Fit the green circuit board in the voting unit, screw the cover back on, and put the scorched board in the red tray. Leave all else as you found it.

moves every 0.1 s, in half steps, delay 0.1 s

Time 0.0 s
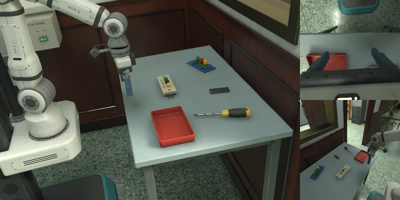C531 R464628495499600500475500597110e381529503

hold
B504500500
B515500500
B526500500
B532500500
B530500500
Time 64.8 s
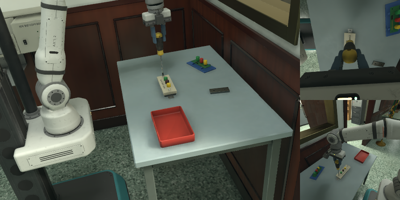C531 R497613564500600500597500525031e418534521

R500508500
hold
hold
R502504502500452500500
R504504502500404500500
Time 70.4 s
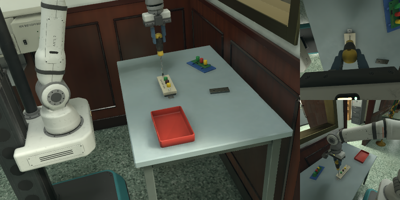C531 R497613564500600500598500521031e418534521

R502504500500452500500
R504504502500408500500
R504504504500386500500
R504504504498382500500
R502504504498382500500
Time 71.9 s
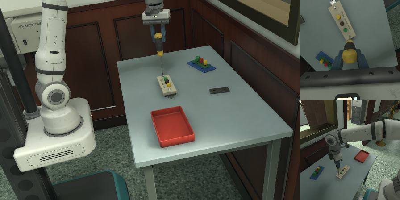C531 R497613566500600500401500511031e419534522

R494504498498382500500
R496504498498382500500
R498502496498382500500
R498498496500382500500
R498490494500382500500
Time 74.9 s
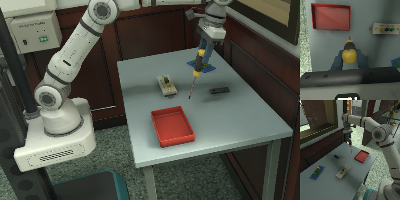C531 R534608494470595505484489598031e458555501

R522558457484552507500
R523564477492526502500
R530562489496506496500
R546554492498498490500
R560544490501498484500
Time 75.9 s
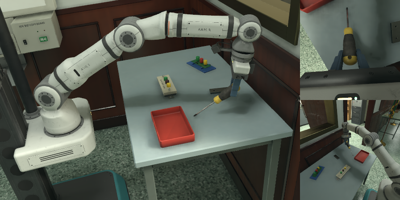C531 R559638483484599506514497599032e476578493

R538574496501502480500
R526568497501502482500
R518556497501502486500
R510544498500502488500
R506534500500502492500
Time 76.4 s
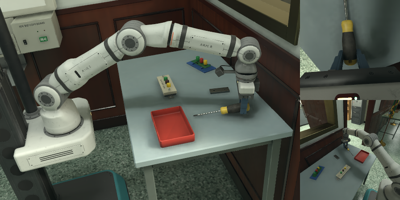C531 R567655481498600507516494599032e478581492

R502516500500500494500
R502506500
hold
hold
R500500500500500500520
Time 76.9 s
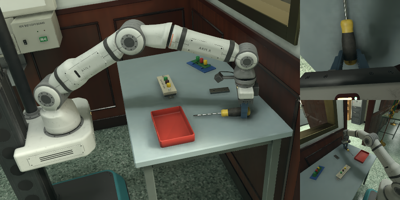C531 R567659482502600507516493598031e477580492

hold
hold
hold
hold
hold
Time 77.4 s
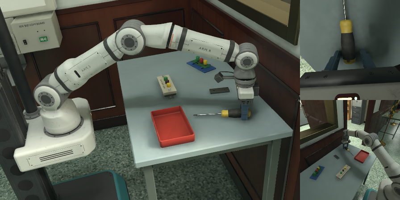C531 R567659481502600507516493598051e477580492

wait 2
R500468500500500500522
R496438502500502500500
R481424517500510500500
R462432538500520502500
R439456562498530504500
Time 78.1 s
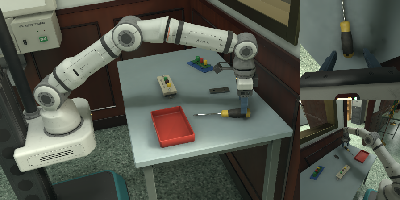C531 R566649483502600507519493598073e474575493

R423482577498540504500
R416498587498546502500
R414500587500546502500
R412498586500546504500
R414498587500546504500
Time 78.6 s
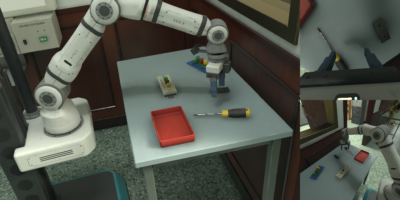C531 R546643503502600505553495585073e458554504

R414498587498544504500
R414500587498544502500
R414500587500546502500
R414498587500546502500
R414498587500546502500
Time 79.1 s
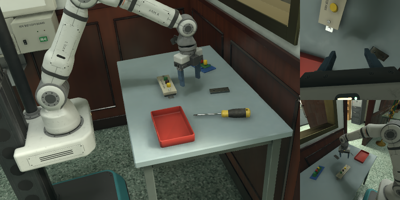C531 R522643526501600502583498555073e440542513

R416500587498546502500
R425510577498540502500
R439522564500534502500
R464534537502520502500
R488538511
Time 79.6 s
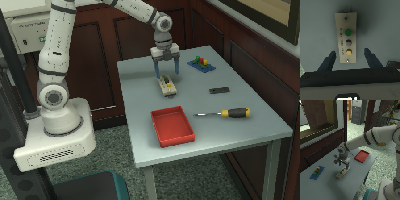C531 R501646547501600499598499520073e428537520

R500528500
R500508500500500500500
R500500500
hold
hold
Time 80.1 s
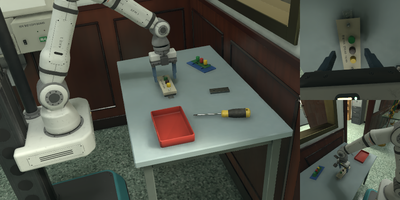C531 R500651549500600500599500517073e430538522

hold
R502514500
R502530502
R502536502
R500528500
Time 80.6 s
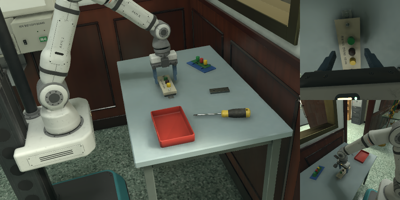C531 R500654549500600500599500517073e432539522

R498516498
hold
hold
hold
hold
R500498500500500500478
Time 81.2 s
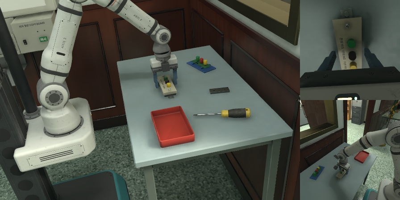C531 R500658549500600500599500517073e434540523

hold
hold
hold
hold
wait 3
R500492500
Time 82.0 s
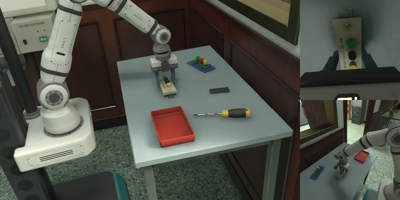C531 R500658549500600500599500517056e434540523

R500486500
R500488500
hold
hold
hold
R500474500
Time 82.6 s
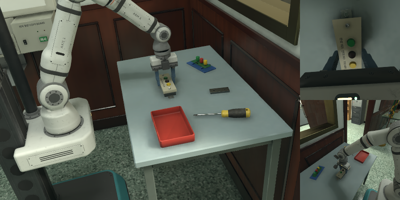C531 R500656549500600500599500517056e433540523

R496448500
R470442495
R442452492
R416472487
R407496484
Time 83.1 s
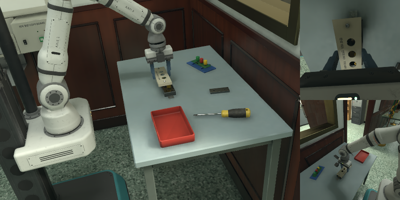C531 R494646548501600500599499517056e423535519

R428524487
R456544492
R482556497
R494554500
R500546500
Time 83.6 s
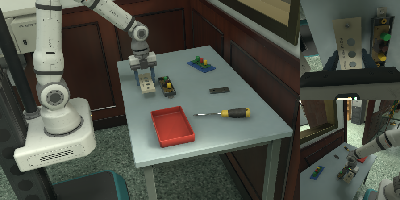C531 R478653545500600500599500517056e415533517

R500538500
R500522500
hold
hold
R500500500500500500513
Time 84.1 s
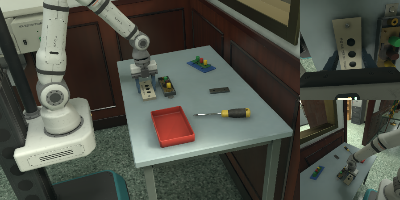C531 R478661545500600500599500517056e421534520

hold
hold
hold
hold
hold
R500474500
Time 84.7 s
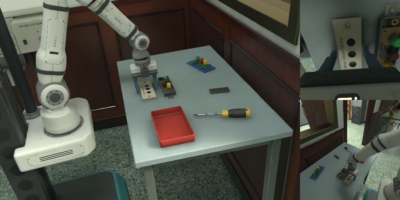C531 R478661545500600500599500517069e421534520

R502446500
R508424500
R524422503
R558448510
R589480516
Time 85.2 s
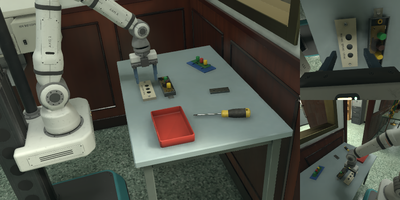C531 R480647545501600500599499517069e413532516

R597500516
R582508513
R548520508
R520530503
R504520500
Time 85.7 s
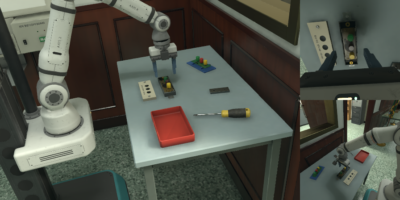C531 R501647549500600500599500517069e430538521

hold
hold
hold
R498516500500500500464
R498530500
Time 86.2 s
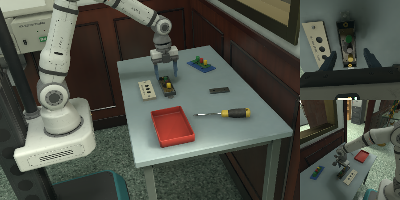C531 R501649549500600500599500517069e430538521

R498534500
R498526500
R498516500
hold
hold
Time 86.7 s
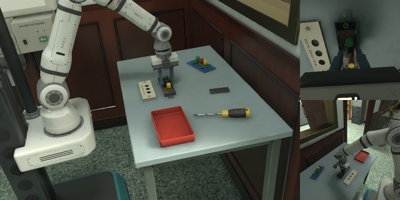C531 R501656549500600500599500517033e433540523

hold
hold
R500498500502500500481
hold
R500500500
hold
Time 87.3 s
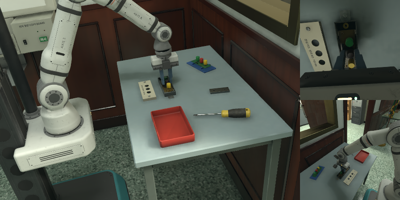C531 R501656549500600501599500517019e433540523

hold
hold
R500472500500500500497
R500446492
R500442462
R499458428
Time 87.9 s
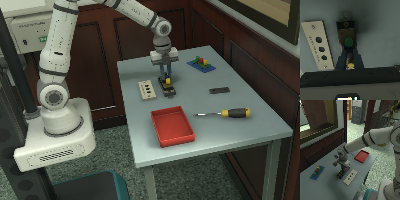C531 R501648548501600501599499517017e430538521

R500478402
R499492390
R501500384
R499500382
R499500382498500500500
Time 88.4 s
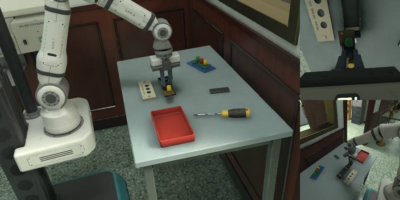C531 R501645520500600502599500517017e425535511

R499500382
R499502384
R499502384
R500502392
R500504406
